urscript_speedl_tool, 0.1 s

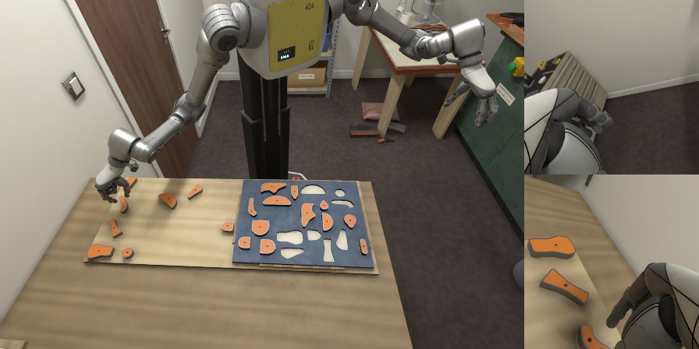R -562 777 588, 1 100 0, -86 1 -51, 15, tips 15 29 134, 17 72 135, 7 47 81, -11 43 71. L 621 574 731, 0 100 0, -51 0 86, 104, tips 9 10 133, 25 -112 135, 6 -113 135, -11 -113 131. Base. Camera 1737, -4 75 65, 100 6 0

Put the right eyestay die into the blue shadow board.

speedl(in_tool([-0.024, 0.020, 0.022, 0.00, 0.00, 0.00]), a=5) # right
rq_move(218) # right
set_thumb([0.000, 0.000, 0.000]) # right
set_index([0.000, 0.000, 0.000]) # right
set_middle([0.000, 0.000, 0.000]) # right
set_ring([0.000, 0.000, 0.000]) # right
speedl(in_tool([0.000, 0.000, 0.000, 0.00, 0.00, 0.00]), a=5) # left
rq_move(0) # left
set_thumb([0.000, 0.000, 0.000]) # left
set_index([0.000, 0.000, 0.000]) # left
set_middle([0.000, 0.000, 0.000]) # left
set_ring([0.000, 0.000, 0.000]) # left
set_base([0.000, 0.000, 0.00])
